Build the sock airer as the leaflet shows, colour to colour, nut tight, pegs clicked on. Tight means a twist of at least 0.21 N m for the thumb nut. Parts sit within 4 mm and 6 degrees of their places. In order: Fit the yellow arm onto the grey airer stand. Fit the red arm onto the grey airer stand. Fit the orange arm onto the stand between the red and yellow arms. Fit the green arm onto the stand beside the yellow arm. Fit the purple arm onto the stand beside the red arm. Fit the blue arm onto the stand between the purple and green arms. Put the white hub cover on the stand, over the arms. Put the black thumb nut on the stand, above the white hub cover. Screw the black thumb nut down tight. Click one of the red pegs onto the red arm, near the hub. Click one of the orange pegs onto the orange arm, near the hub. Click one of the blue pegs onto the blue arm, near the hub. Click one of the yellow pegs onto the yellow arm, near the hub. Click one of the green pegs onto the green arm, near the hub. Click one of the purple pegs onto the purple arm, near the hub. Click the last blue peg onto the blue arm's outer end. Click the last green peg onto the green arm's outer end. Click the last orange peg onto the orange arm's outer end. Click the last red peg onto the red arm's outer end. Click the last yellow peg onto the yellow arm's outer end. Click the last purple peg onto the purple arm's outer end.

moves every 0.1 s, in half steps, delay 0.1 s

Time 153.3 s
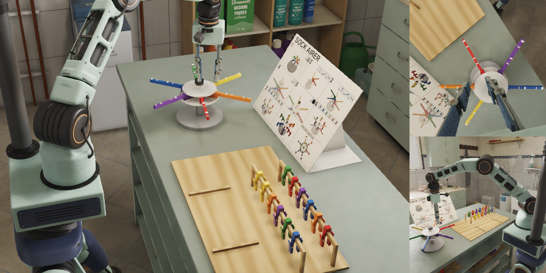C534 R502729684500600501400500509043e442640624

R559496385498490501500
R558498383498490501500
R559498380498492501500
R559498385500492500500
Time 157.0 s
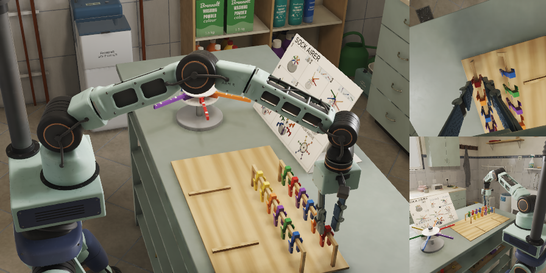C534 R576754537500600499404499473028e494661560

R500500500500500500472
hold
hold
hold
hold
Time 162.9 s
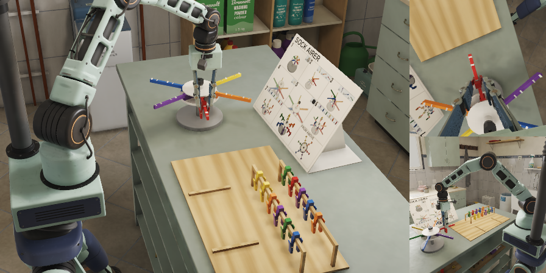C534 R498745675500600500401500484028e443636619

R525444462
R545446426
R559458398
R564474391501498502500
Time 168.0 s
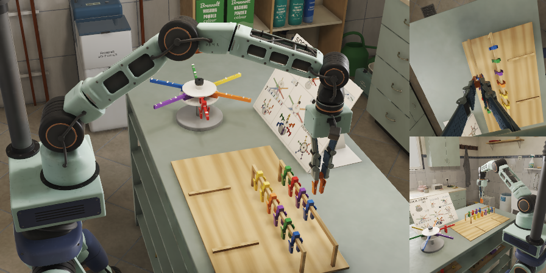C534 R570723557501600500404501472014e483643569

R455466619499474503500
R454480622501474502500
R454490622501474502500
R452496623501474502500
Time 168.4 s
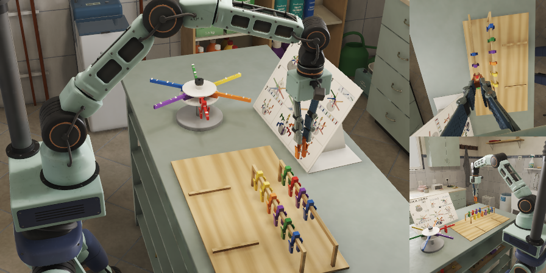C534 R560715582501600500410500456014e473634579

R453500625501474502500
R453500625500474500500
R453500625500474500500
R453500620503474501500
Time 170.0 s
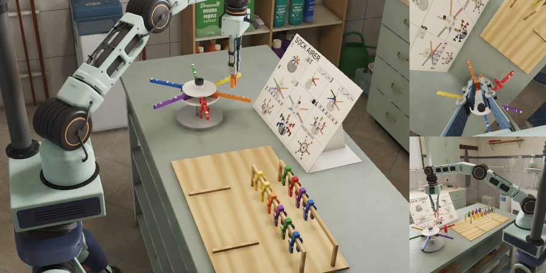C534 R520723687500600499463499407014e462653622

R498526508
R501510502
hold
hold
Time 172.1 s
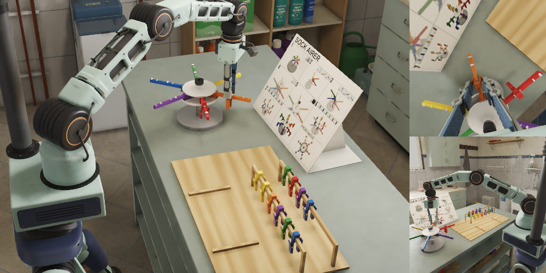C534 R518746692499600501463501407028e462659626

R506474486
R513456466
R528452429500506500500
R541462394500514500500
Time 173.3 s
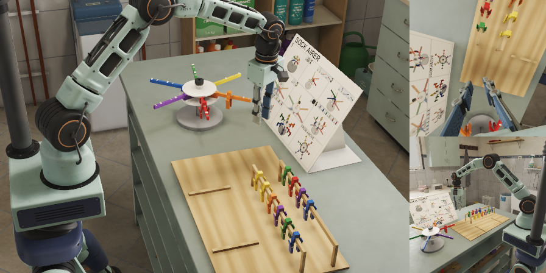C534 R540734635499600501431500427028e466636599

R549500374500530500500
R550500372498530501500
R551502373497530499500
R550504376497530499500
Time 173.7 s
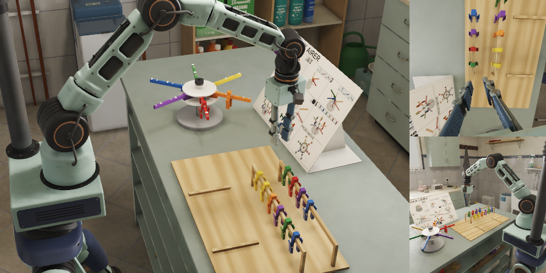C534 R553734604500600501415500447028e471635589

R550508372498530501500
R551514373500528500500
R546528383499522498500
R542542392499514498500
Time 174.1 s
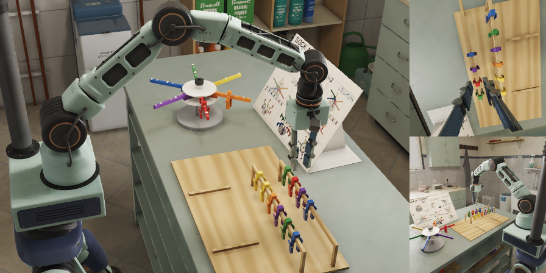C534 R563737576499600500406500467028e479640579

R530550425499508498500
R517548459
R505528488
hold
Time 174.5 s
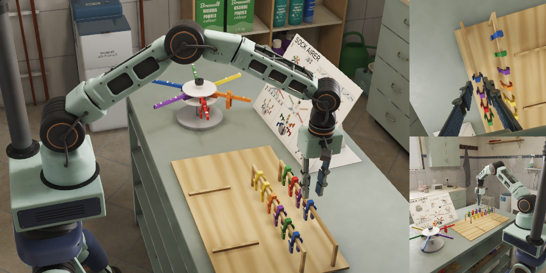C534 R569747562500600500404500472028e487648572

hold
hold
hold
R498516501
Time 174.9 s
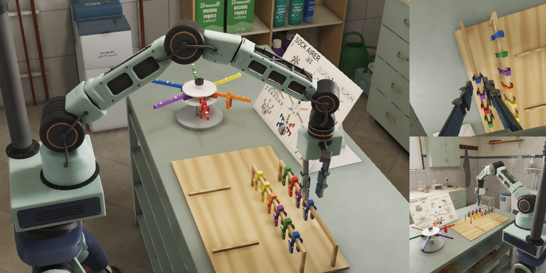C534 R569747562500600500404500472028e487648572

R499530503501502502500
R499536503
R500528500
R500516500
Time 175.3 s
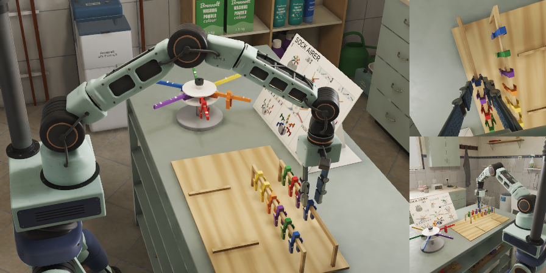C534 R569753562499600500404499473028e488651572

hold
hold
R498498501499500498472
hold
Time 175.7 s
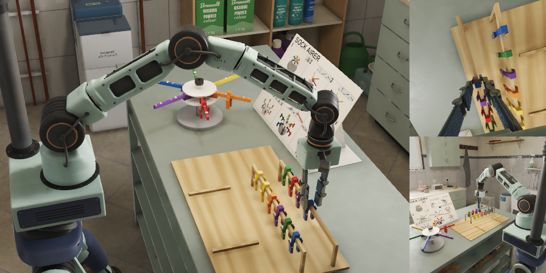C534 R569754562500600500404500473028e489651572

hold
R502500499
hold
hold
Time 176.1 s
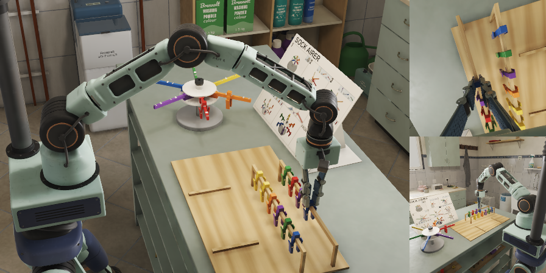C534 R569754562500600500404500473014e488651572

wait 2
R500472500
R500438500
R499402503
R494386510
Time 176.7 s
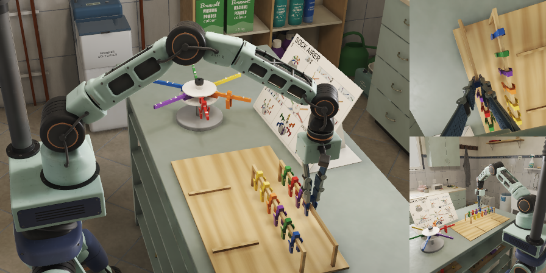C534 R569748562500600500404500473014e487648572

R478384532499500503500
R462394556
R446422581499492503500
R436444597501484502500
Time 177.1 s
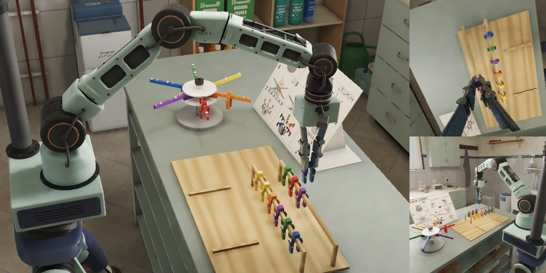C534 R564724569500600500404500473014e478638574

R431464605501480502500
R427478609501478502500
R425492610499478503500
R428498606498478501500
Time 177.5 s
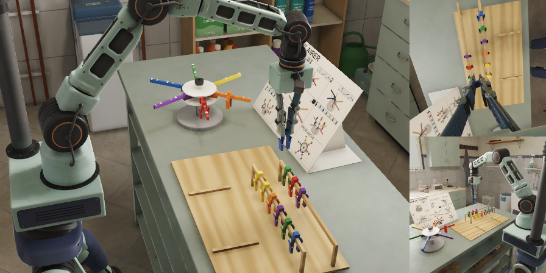C534 R552715588500600500408500462014e464627581

R427500609500478500500
R428498606501480502500
R428500606501478502500
R428500608501478502500
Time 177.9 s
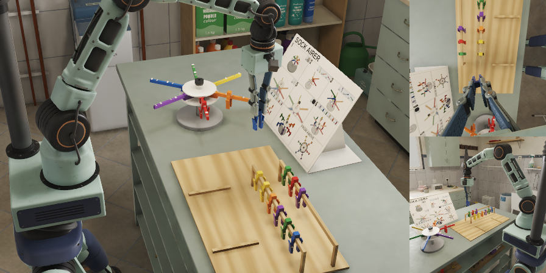C534 R533714615500600499416500445014e453622587

R426500612501478502500
R428500606500478500500
R428500606502478499500
R428500606503480501500
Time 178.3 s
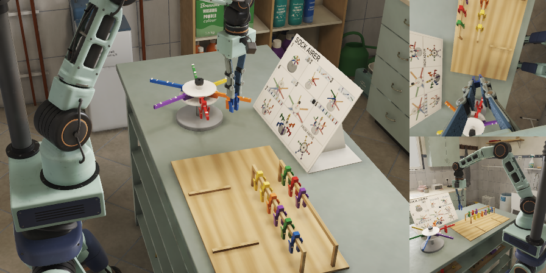C534 R517714639500600499427500432014e447621593

R425500610501478502500
R428502608501478502500
R427500609500478500500
R427500609500478500500
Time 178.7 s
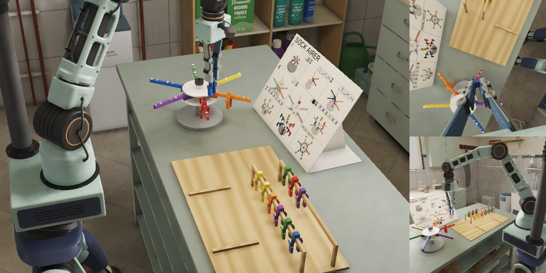C534 R501714663500600500439500421014e443623601

R428502608503478501500
R430508607503480501500
R428514608503480501500
R426522607502480499500
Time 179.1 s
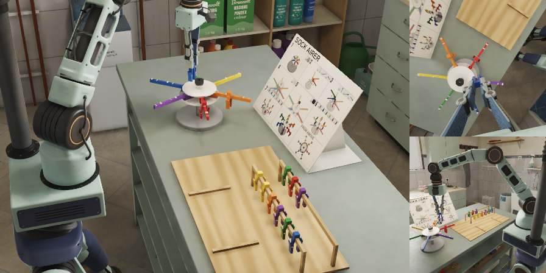C534 R486715686500600500453500412014e441630613

R433538599500484500500
R443552585
R464558555503498501500
R485550526
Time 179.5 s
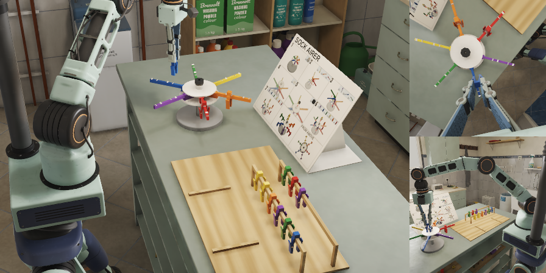C534 R471723708500600499463499407014e438643628

R497526506
R500508500
hold
hold
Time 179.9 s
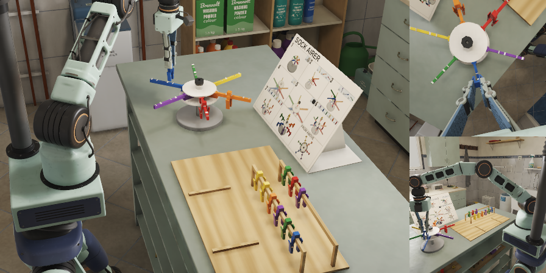C534 R468730712500600500463500407014e438646630

R500520500501500502500
R498540501
R498550501501500502500
R498550501
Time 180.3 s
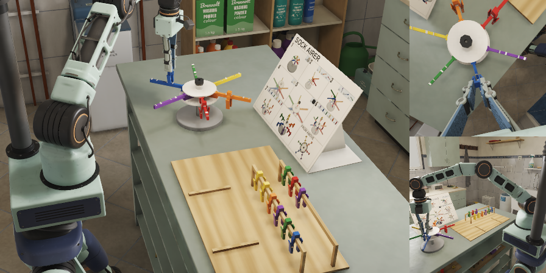C534 R468734712499600500463500407014e439647631

R500540500
R500532500
R500524500
R500516500
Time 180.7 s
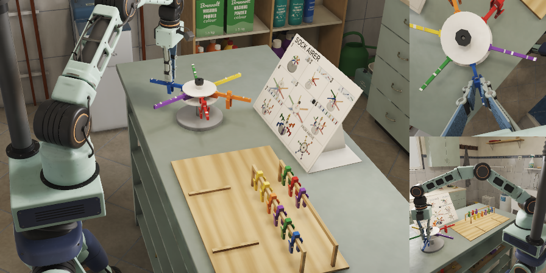C534 R468743712498600501463500407014e439649632

R500508500
hold
hold
R502504499500500500514
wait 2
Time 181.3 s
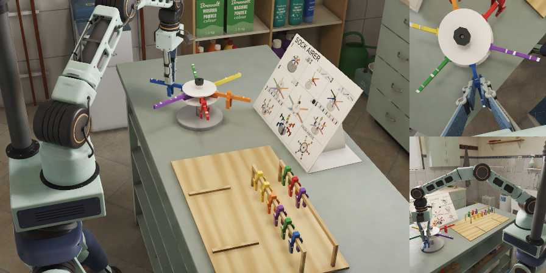C534 R468745712499600501463500407014e439650633

hold
hold
hold
R501494497
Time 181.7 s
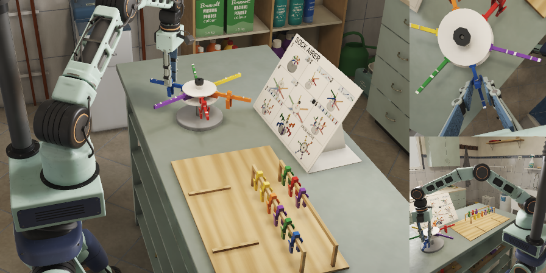C534 R468746712499600501463500407028e439650633

R507474487
R518456470
R538452435500506500500
R558464404500514500500
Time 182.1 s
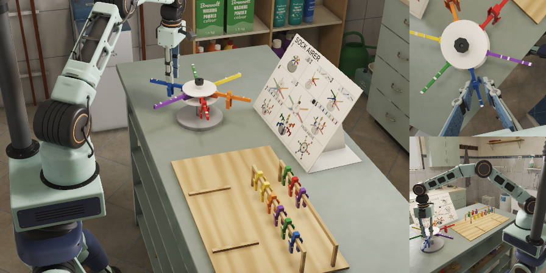C534 R470740709499600501463500407028e440646630

R567476387500522500500
R568484385498528501500
R566492386498530501500
R569498382497530499500
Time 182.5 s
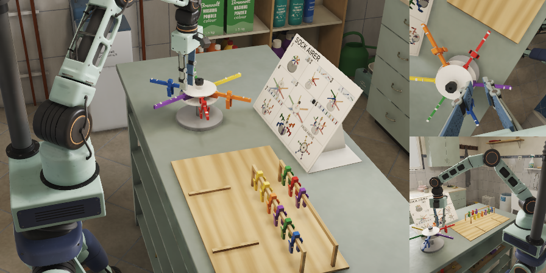C534 R485734683499600502447501415028e442632615

R566498386498530501500
R567498387498530501500
R568500385497530499500
R569500382497530499500
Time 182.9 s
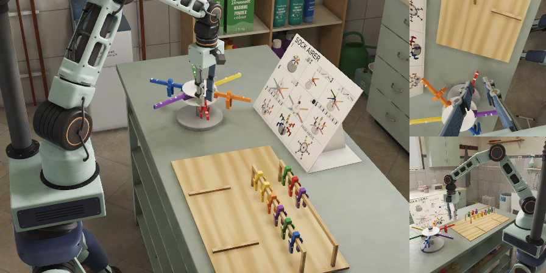C534 R500734657499600502429501430028e444625603

R567500387497530499500
R568500385497530499500
R566502386498530501500
R569502386498530501500
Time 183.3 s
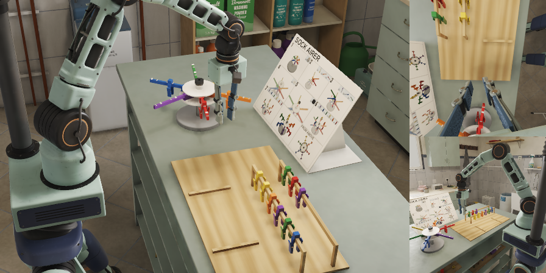C534 R515734631500600501415500448028e448622594

R568508385497530499500
R567516387499528498500
R565530388499522498500
R560542400499514498500
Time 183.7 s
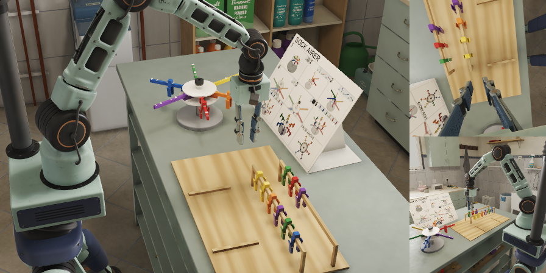C534 R530737606500600501405500468028e455623588

R540550434
R520546465
R506528490499500498500
hold
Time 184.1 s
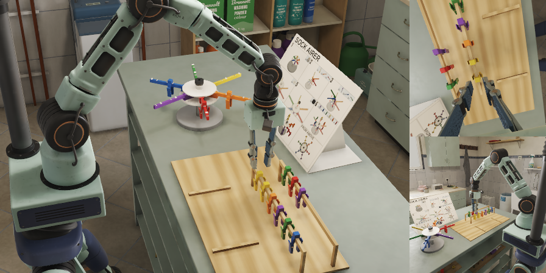C534 R537747593500600501404500472028e464628585

hold
hold
R501514502498500501500
R501528502
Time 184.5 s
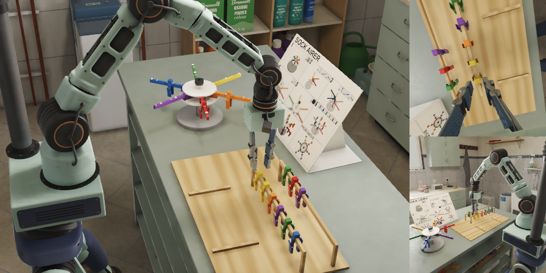C534 R538747593500600500404500472028e465629585

R501534502
R500528500
R500514500
R500504500
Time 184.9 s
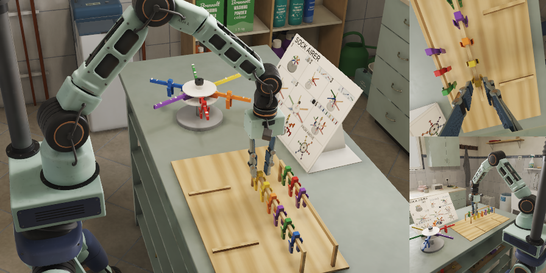C534 R538754594500600500404499472028e468632587

hold
R500500500500500500472
hold
hold
hold
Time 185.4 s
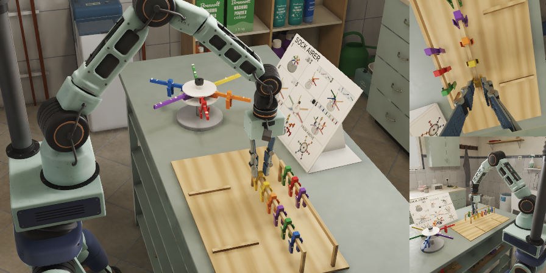C534 R538754594500600500404500472016e468632587

hold
hold
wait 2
R500480500
R500456500
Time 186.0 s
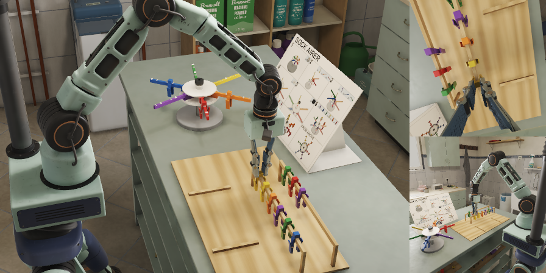C534 R538754594500600500404500472014e468632587

R500432500
R500424500
R501436502
R500456500
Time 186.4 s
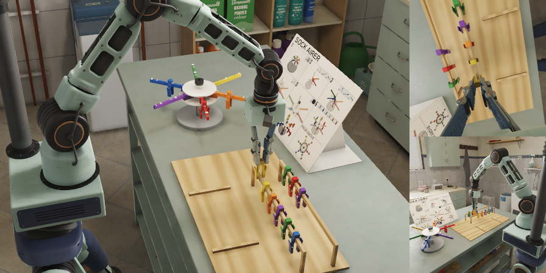C534 R538741594500600500404500472014e462627585

R502478499
hold
hold
hold
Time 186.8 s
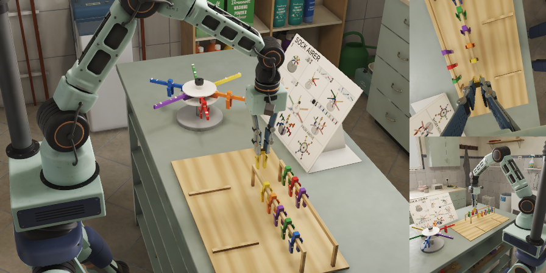C534 R538735594500600500404500472014e460625584

hold
B500503500
B500509500
R499500503 B500516500
B500522500
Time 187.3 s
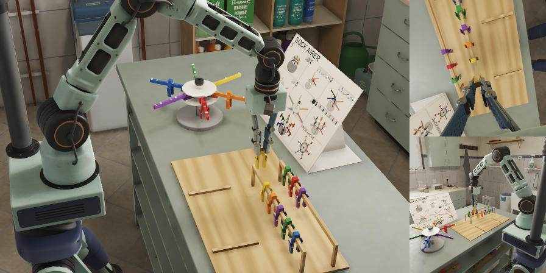C534 R538735594500600500404500472014e460625586

B500527500
B500531499
B500534499
B500534500
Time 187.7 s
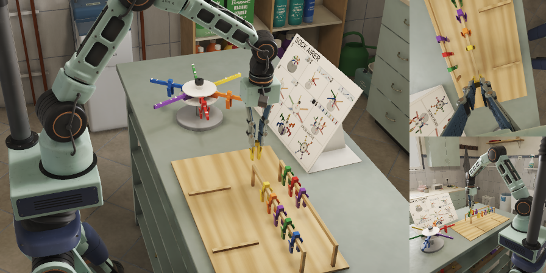C534 R535735604500600500404500472014e457625597

B500534500
B500533500
B500529500
B500525500
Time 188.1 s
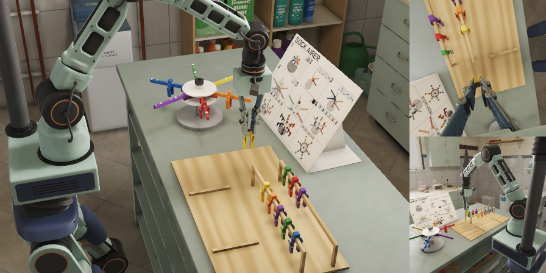C534 R530735620500600500404500472014e452625611

B500520499
B500515499
B500508500
hold
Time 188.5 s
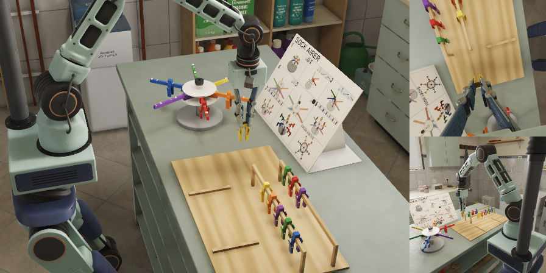C534 R527735629500600500404500472014e450625620

hold
R499476514
R496452539500496500500
R490448575500480500500
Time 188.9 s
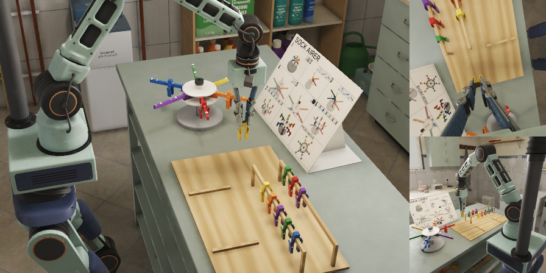C534 R527733630499600500404499472014e449625620

R486462605500458500500
R484476619500430500500
R483486622500408500500
R482492620502400499500
